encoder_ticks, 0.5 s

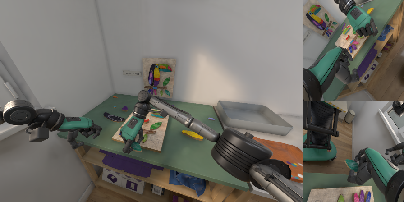R joints 81 3 -67 64 102 -99 -84, 453 89 899, -1 0 -100, -82 57 1, 17, tips 17 24 107, 17 68 108, 6 45 64, -10 42 58, -22 41 52. L joints 76 91 -64 126 95 -55 -5, 437 270 945, -1 0 -100, -77 64 1, 17, tips 17 -25 106, 17 -69 108, 6 -43 74, -10 -40 66, -21 -39 60. Torso joints 212. Base. Camera 168 3 1288, 87 4 -48, 4 -100 -1
2973,2081,1282,2772,3205,927,1092,17,17,24,107,17,68,108,6,45,64,-10,42,58,-22,41,52,2908,3078,1322,3479,3130,1417,1985,17,17,-25,106,17,-69,108,6,-43,74,-10,-40,66,-21,-39,60,212,0,0,2048

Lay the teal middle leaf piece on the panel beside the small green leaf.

2973,2078,1282,2766,3204,926,1090,2,17,27,106,18,64,107,6,45,64,-10,42,58,-21,41,52,2907,3077,1321,3476,3132,1418,1982,17,17,-25,106,17,-70,108,6,-43,74,-10,-40,66,-21,-39,59,212,23,38,1971
